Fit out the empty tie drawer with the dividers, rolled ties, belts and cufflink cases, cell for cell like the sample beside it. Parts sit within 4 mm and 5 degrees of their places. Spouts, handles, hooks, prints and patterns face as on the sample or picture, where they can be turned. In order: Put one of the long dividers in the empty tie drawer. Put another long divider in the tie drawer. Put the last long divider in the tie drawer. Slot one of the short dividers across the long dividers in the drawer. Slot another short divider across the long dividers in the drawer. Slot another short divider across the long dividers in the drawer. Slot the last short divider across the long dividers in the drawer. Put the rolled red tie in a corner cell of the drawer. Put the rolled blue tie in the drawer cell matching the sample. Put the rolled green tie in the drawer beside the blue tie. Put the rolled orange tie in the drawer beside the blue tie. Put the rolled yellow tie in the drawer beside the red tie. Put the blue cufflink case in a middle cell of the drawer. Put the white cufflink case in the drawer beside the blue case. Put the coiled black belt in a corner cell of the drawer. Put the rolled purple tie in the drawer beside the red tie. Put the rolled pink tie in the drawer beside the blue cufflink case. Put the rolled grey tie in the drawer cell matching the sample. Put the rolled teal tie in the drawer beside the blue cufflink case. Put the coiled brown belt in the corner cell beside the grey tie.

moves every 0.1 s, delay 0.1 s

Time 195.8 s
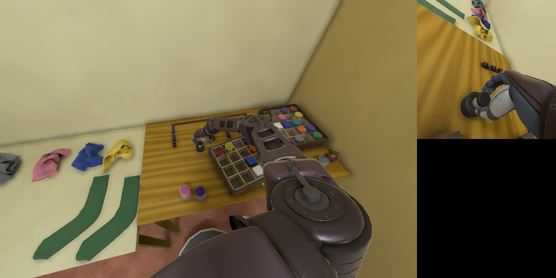C552 R487663375500600500406500534032t513518604i520562605m505562605r492534555l482533550e541583325

Rt500503500i500495500m500496500
Ri500499500m500499500
Rt501509498i500497499m500497499r500500499l500500499
Rt501517495i499494498m500494497r500500497l500500498
Ri499493498m500493497
R499499499t501516495i499491498m499491497l501500498
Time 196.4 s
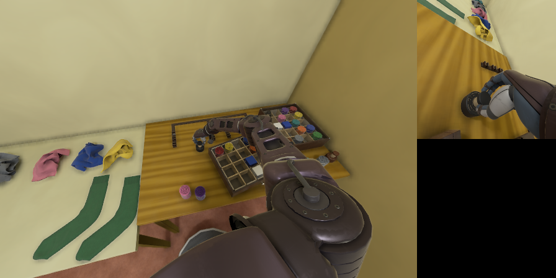C552 R487664375500600500406500534025t513521604i520559605m505559605r492534554l482533549e541583325

R499493500r500500498l501500498
R500485500r500500498
R500472500r500500498l500500498
R500462498500499500500
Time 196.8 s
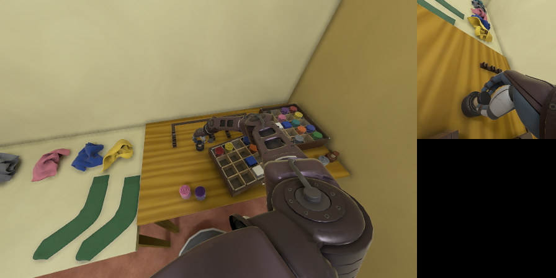C552 R487661375500600500406500534024t513522604i520558605m505559604r492533551l483533546e542581326

R504457493500497500500r500500498l500500498e523461508
R511460486500493500500
R521472474500488500500
R529484464500482500500
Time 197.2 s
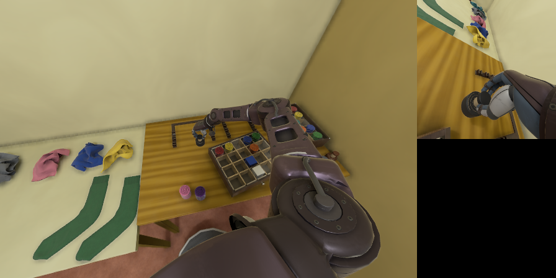C552 R489646373500600501405500530024t513522604i520558605m504559604r492533549l482533544e551568328

R536493454499477500500r500501499l500501499
R540498449499474500500e544494480
R543501446499473500500e542493478
R543501445499472500500e539491477
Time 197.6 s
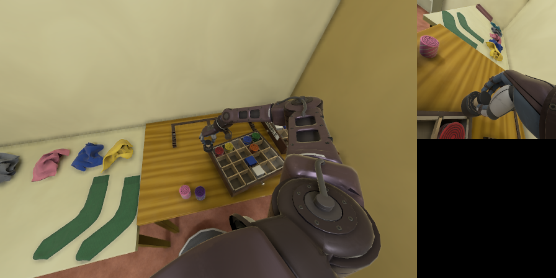C552 R502641357500600501400500503024t513522604i520558605m504559604r492534548l482534543e568565323

R544501445499472500500m501492498r499501499l500501500
R544502445499472500500
R542502447499473500500
R539502450499474500500
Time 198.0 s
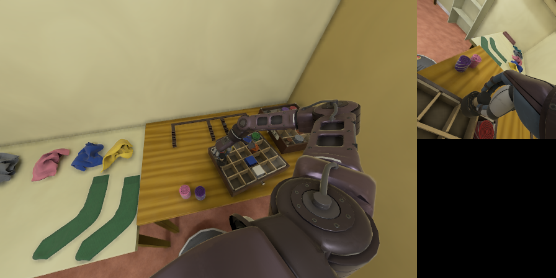C552 R519641337500600501406500467024t513522604i520558605m506559605r491535547l482534543e582561313

R533502458499478500500
R526504467499483500500
R516509480499489500500
R509513489499494500500
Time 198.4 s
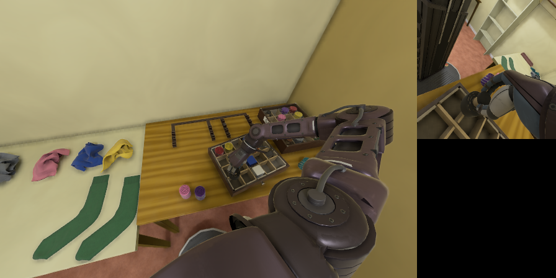C552 R532642320500600500419500441024t513522604i520558605m506559605r491535547l482535543e590559306

R503510496
R500505499
hold
hold
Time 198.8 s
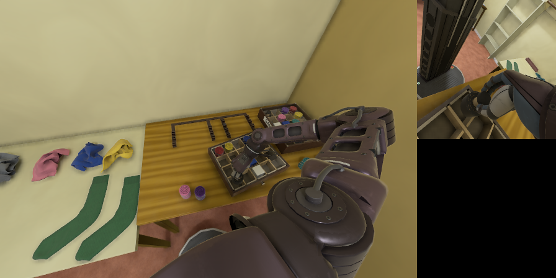C552 R534645317499600499423499437024t513522604i520558605m506559605r491535547l482535543e590559306

hold
R500506499502500500500
R500513499503499501500
R500523499
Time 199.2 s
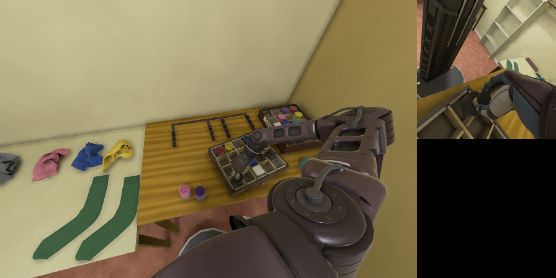C552 R534646318499600500423500437024t513522604i520558605m506559605r491535547l482535543e590559306

R499528499501500501500
R499529499
R500526499
R500520499e492507506
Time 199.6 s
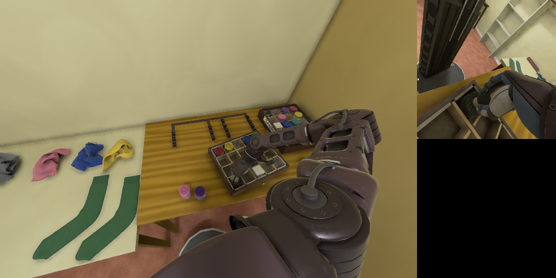C552 R534655317498600502423500436024t513522604i520558605m506559605r491535547l482535543e587564308

R499514499t501512497i499494499m499493498r500501500
R499508500t500504499i500498499m500498499
Rt500499500i500501500m500501500r500499500
Rt500497500i500504500m501504500r500499500
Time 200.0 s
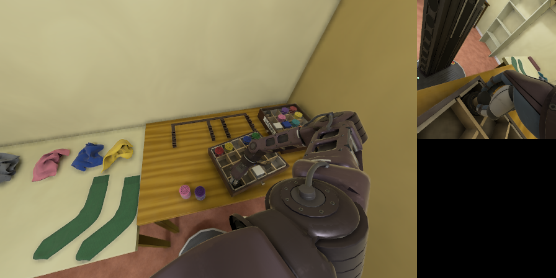C552 R534662317498600502423500436025t513521604i520558605m505559605r491536547l482535543e584567310

Rt500496500i500505500m500505500
Ri500504500m500504500
R499501500t500497500m500502500r500500502l500500501
Rr500499503l501498502
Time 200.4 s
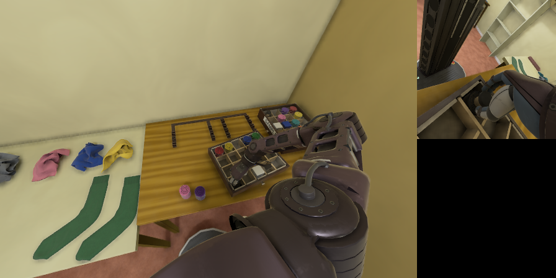C552 R535662317498600502423500436034t512517604i520563605m506564605r491535547l482535543e584567310

R499498500t500498500l500499504
R499492500500500499500i500501500r500500505l500499503
R498484500499500499500r500500504
R496478498498499499500r500500503l500500501
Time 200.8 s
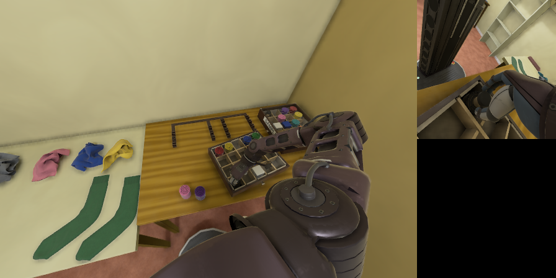C552 R534661318498600502423500436036t512515604i520564605m506564605r492534551l482533547e584566310

R489479497498497499500t500487500i500512500m500512500r500500502l500500501
R480486494499495499500
R468494491499492500500t500490500l501500501
R456499487500489500500l501500501
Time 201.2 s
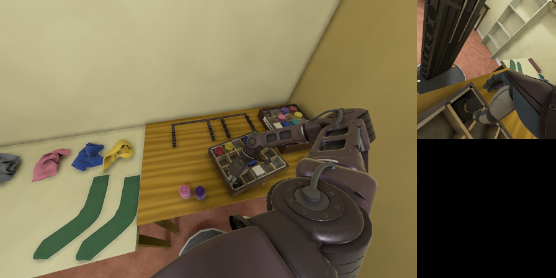C552 R531653317500600500425500434055t512506604i520573605m506573605r492534555l481533548e585564310

R447501485500487500500l500500501e468511524
R442502483500486500500l500500501e460511527
R442501483500486500500l500500501e455511526
R445501483500487500500e454511522
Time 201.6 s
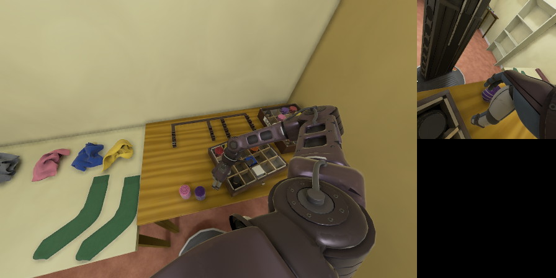C552 R512653311500600500437500422062t512502604i520576605m506576605r492534555l482533549e573568319

R453503486500489500500e457510517
R462506488500491501500e464509512
R474509491500493501500
R486512495
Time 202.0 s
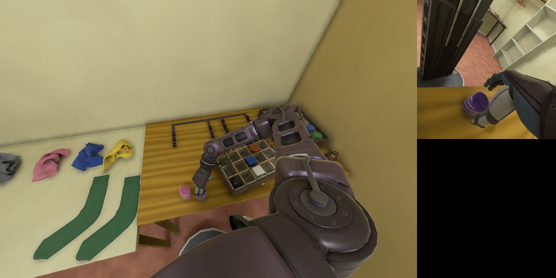C552 R494654306500600500450500413062t512502604i520576605m506576605r492534555l482533550e556573326

R495512497
hold
R499503499
hold
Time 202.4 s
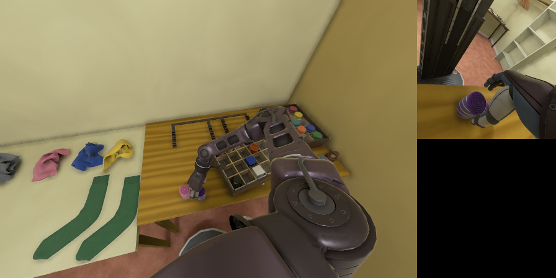C552 R490657304500600500453499412062t512502604i520576605m506576605r492534555l482533550e551576326

hold
hold
R500507500
R500513500500499499500
R500520500
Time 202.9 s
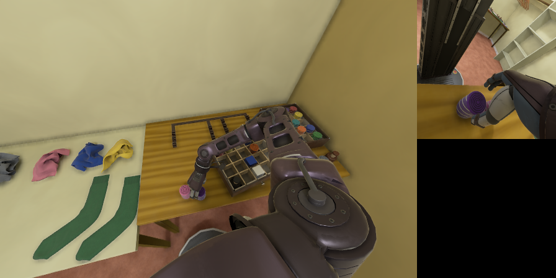C552 R490658305499600500453499412062t512502604i520576605m506576605r492534555l482533550e551577326

R499522500t500507500i500493500m499494500
R499520500501500500500m499489500
R499514499t500507500i500494500m500493500
R500508499t500505500i500494500m500495500
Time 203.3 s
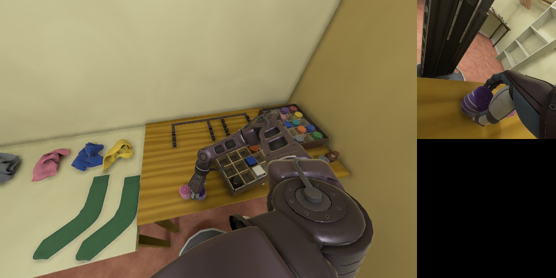C552 R490665305500600500454500411051t512507604i520571605m505571605r492534555l482533550e548581325

Rt500505500
Ri499499500
Ri499499500m500498500r500500499l501500499
Rt501503500r500500498
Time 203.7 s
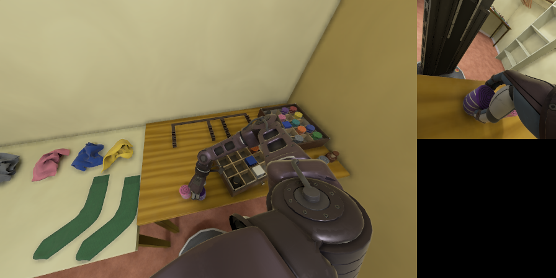C552 R490667305500600500454500411042t512511604i520566605m505566605r492534555l482533550e548582325

Rl500500498
Ri500498500
Rm500498500
Rt500502500r500501499
Rt500503500
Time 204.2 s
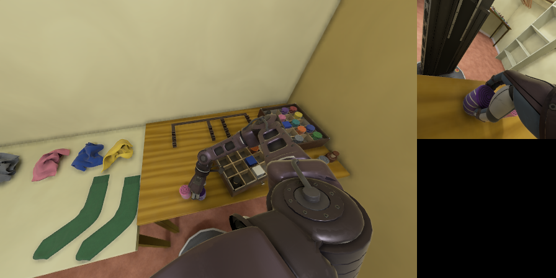C552 R490667305500600500454500411040t513513604i520566605m505565605r492534553l482533548e548582325

Ri500498500
hold
Rm500498500
R500498499
R499491499m500499500
R499479500
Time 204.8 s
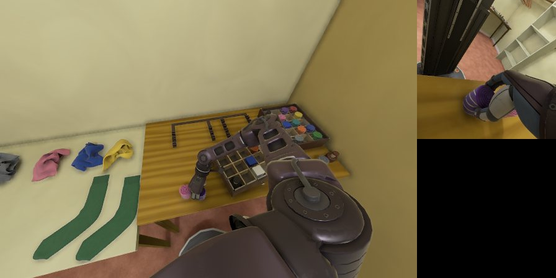C552 R490667305500600500454500411037t513514604i520564605m505563605r492535552l482533548e548582325

R499467500t500501500r500499501l501500501e511475507
R500460501500502500500e514471507
R499457503500505500500e516471505
R498464507499510500500r500500501e518477501
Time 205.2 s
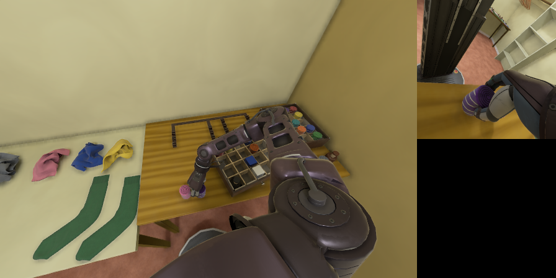C552 R490655305500600501453501412038t513514604i520564605m505563605r492534553l482533548e551575327

R497475513499516500500e517482499
R497488518500524500500
R497496524500532500500
R497500527500537500500l500500501
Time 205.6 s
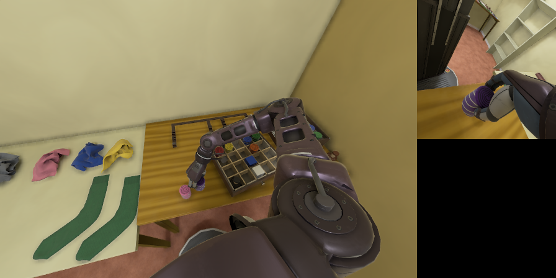C552 R489644310500600500436500423038t513514604i520564605m505563605r492534554l483533549e558568327

R498502528500540500500
R500502527500542500500
R503501526500542500500
R504501523500541500500
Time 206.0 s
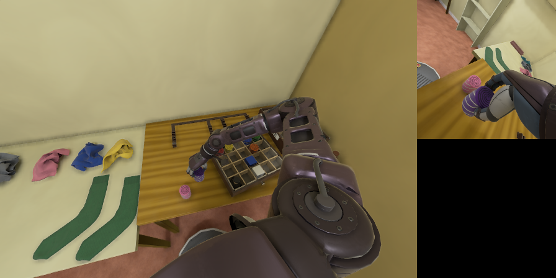C552 R489644321500600500406500466038t513514604i520564605m505563605r492534554l482533549e564566324

R506502521500541500500
R508502520500542500500
R510501520500543500500
R512501519500543500500
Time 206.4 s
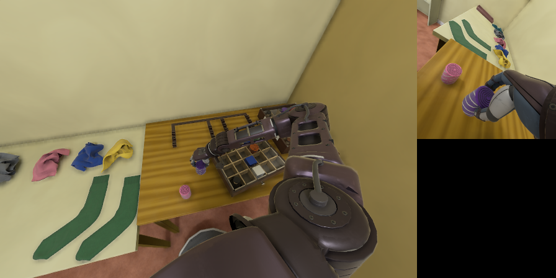C552 R491645330501600499402501520038t513514604i520564605m505563605r492534554l482533549e571569320

R514501519501543500500
R515502517501542500500e505507494
R517502515501542500500
R518502513500542500500
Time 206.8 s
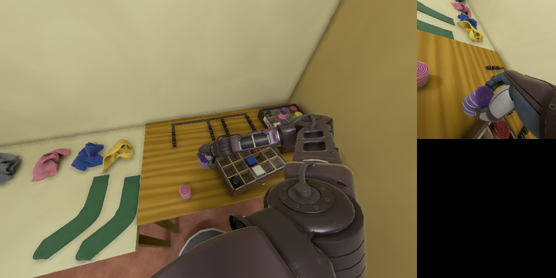C552 R497645337500600500429500570038t513514604i520564605m505563605r492534554l482533549e574574316

R520502512500542500500
R522502511500543500500
R524502510500542499500
R522502507499537499500e491497507
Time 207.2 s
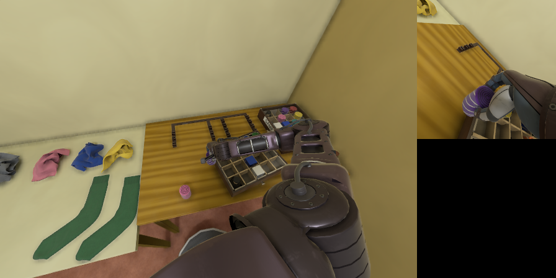C552 R505645343499600500478500598038t513514604i520564605m505563605r492534554l482533549e574578315

R517502504499529499500e487480517
R513501503500523500500e481467524
R513501503500520499500e479463524
R515501504500521499500e479466520
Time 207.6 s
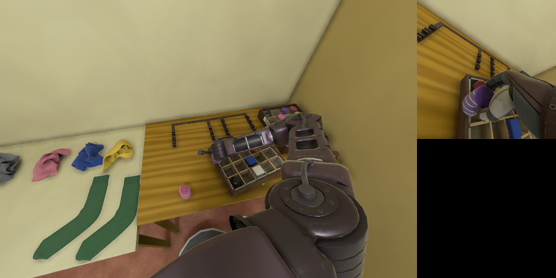C552 R512646345499600500520501598038t513514604i520564605m505563605r492534554l482533549e568573320

R518501503500523499500e480470516
R518501503500524499500e484475512
R515501502500520499500e489481508
R510501501500513499500e495488504
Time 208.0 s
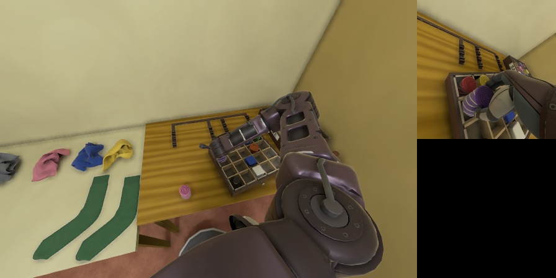C552 R519646347499600500548500588038t513514604i520564605m505563605r492534554l482533549e561562327

hold
R501500499500502500500
hold
hold
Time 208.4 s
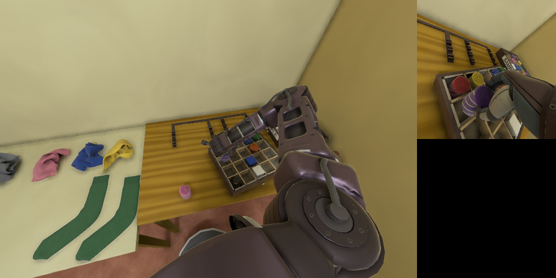C552 R521646347500600500558500581038t513514604i520564605m505563605r492534554l482533549e559560328

hold
hold
R500507498
R500514498
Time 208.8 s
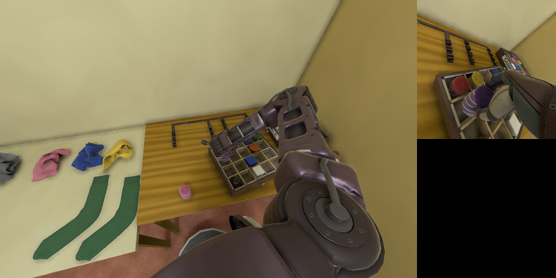C552 R521646347499600500558500581038t513514604i520564605m505563605r492534554l482533549e559560328

R500524498
R499529499
R499531499
R499528499
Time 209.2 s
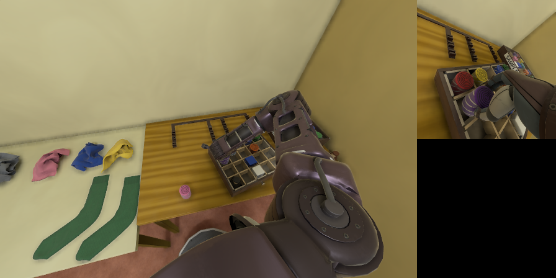C552 R522654347500600500558500581038t513514604i520564605m505563605r492534554l482533549e556565328

R500521498
R500514499t500501500
R499508499t500498500i500502500m500503500
Rt500494500i500507500m500508500r500500501
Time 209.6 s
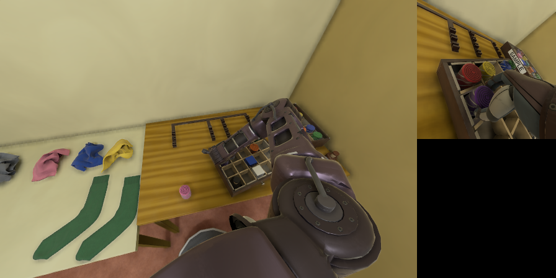C552 R522662347500600500558500581038t513514604i520564605m505563605r492534554l482533549e553570328

Rt500492500i500509500m500510500l500500501
Rt500493500i500507500m500509500
R500501499t500493500i500504500m500509500
Rt501492500m500509500
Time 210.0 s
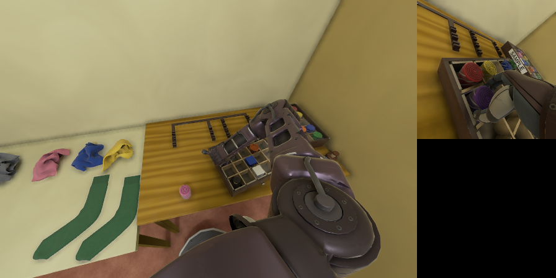C552 R521663347500600500558500581048t512510604i520573605m505569605r492534555l482533550e552571328

Rt501491500m500509501
Rt501490500m500509501
Rt501489499m500510501
Rt501488499m500511501
R500497499t502487499
R500490499t502487499m500512501
R498481499500498500500t501496499m500504500
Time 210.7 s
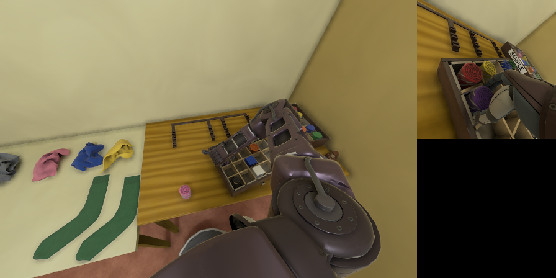C552 R522662347500600500558500581059t512503604i520574605m505577605r492534555l482533550e553571328

R496475497500495500500t500501500i500502500m500502500
R492478493500490500500t499509501i500499500m500497500l500500499
R487487488500483500500t499503501i500502500m500495500l501500500
R480496483500475500500l501500500e500494501
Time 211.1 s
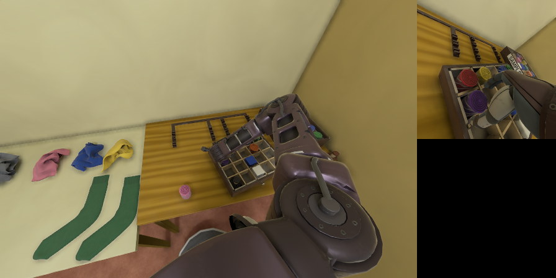C552 R520654346500600500553500585065t513501604i520575605m505581605r492534555l482533550e557566327

R474500479500467500500t500499500e502498500
R470501476500462500500e508506496
R469501474500459500500e515512492
R469501473500458501500e516513490
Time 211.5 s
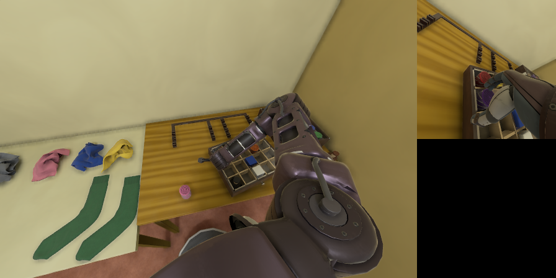C552 R511653338500600500514500599062t513502605i520576605m505577605r492534555l483533550e557566327

R468501473500458501500e512510492
R468501473500458501500e509507494
R467501474500457501500e501501499
R468502474500458500500e498500501
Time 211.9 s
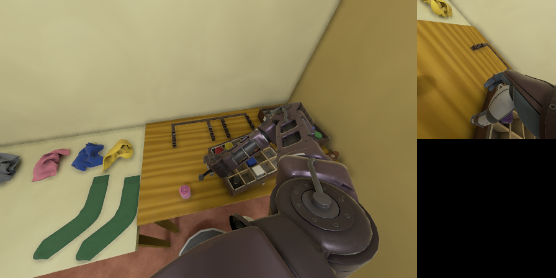C552 R499653328500600500459500591062t513502605i520576605m505577605r492534555l483533550e561571325

R467502474500457500500
R467502473500457501500
R467501474500458501500e483495508
R469501474499459501500e475492510
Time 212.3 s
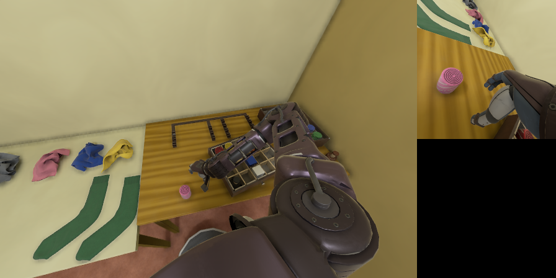C552 R486653318500600500416500554062t513502605i520576605m505577605r492534555l483533550e557572326

R470500476500462501500
R475502480500468500500
R481504484500475500500
R487508489500483500500
